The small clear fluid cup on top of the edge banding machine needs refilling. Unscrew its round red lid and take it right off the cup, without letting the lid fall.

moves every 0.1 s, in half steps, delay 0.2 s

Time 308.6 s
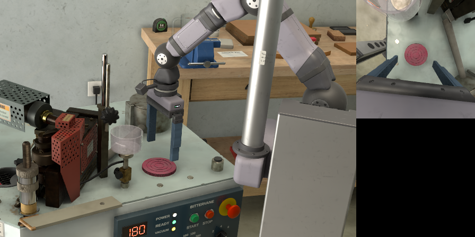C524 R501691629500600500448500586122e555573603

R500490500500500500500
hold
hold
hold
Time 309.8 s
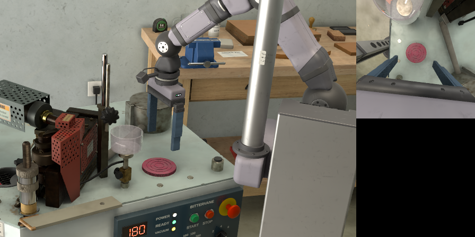C524 R501687629500600500448500585122e557571602

done
